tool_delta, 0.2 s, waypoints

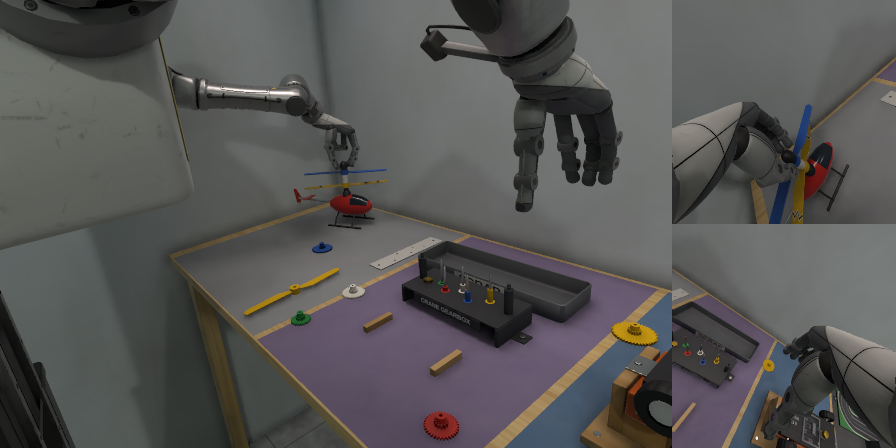R 226 151 464, 0 100 0, 83 0 56, 104, tips 9 -10 133, 25 112 135, 7 113 135, -11 113 131. L -9 246 1168, 0 100 0, -88 0 -47, 25, tips 15 -30 134, 25 -71 135, 7 -71 136, -11 -43 71. Base. Camera 424, -4 34 94, 99 12 0

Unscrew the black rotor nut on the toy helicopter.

R500500500500500500500 L501501500500500500492t501495500i500505500m500506500r500500500 B500500500
